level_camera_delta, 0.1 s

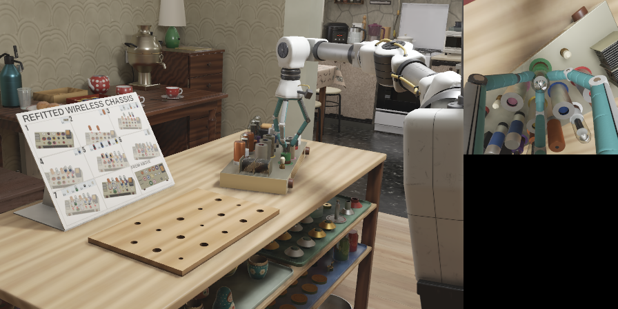R 185 434 1651, 0 100 0, -99 0 -14, 21, tips 0 -17 197, 14 8 198, -16 7 198. Base. Camera 548, 1 28 96, 100 -3 0

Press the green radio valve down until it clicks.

R500498500500500499510t500531487i463479481m538479480 B500500500
